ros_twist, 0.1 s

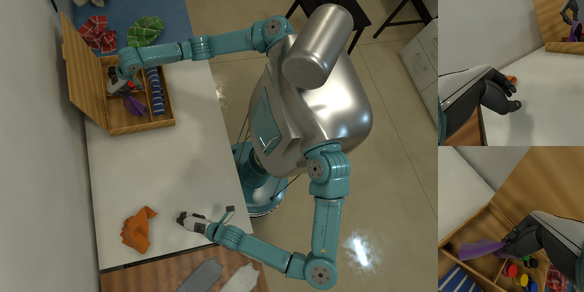R 612 -283 137, -26 -6 -96, 96 1 -26, 0, tips 12 34 125, 24 44 123, 2 51 127. L 453 236 92, 6 -44 -89, -96 22 -18, 20, tips 15 -29 124, 21 -65 125, 4 -64 125. Base. Camera 531 404 1275, -20 -33 -92, -96 23 12

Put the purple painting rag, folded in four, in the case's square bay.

right_twist: {linear: {x: 0.000, y: 0.000, z: 0.000}, angular: {x: 0.00, y: 0.00, z: 0.00}}
right_gripper: {position: 0.000}
right_thumb: {thumb_x: 0.000, thumb_y: 0.000, thumb_z: 0.000}
right_index: {index_x: 0.000, index_y: 0.000, index_z: 0.000}
right_middle: {middle_x: 0.000, middle_y: 0.000, middle_z: 0.000}
left_twist: {linear: {x: 0.000, y: 0.000, z: 0.000}, angular: {x: 0.00, y: 0.00, z: 0.00}}
left_gripper: {position: 0.020}
left_thumb: {thumb_x: 0.000, thumb_y: 0.000, thumb_z: 0.000}
left_index: {index_x: 0.000, index_y: 0.000, index_z: 0.000}
left_middle: {middle_x: 0.000, middle_y: 0.000, middle_z: 0.000}
cmd_vel: {linear: {x: 0.000, y: 0.000}, angular: {z: 0.00}}
